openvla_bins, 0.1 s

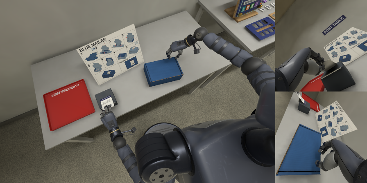R 249 -243 881, 0 38 92, -100 -8 4, 30, tips 15 25 124, 24 69 125, 6 69 125, -10 40 66, -21 40 59. L -182 103 778, -37 -53 76, 22 75 63, 0, tips 15 -41 124, 24 -52 125, 6 -52 125, -10 -40 61, -21 -39 55. Base. Camera 880, -1 -38 -92

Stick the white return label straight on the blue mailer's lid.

128 128 128 128 128 128 80 128 128 128 128 128 128 128 128 128 128 128 128 128 128 128 130 125 114 128 128 128 0 128 128 128 128 128 128 128 128 128 128 128 128 128 128 128 128 128 128
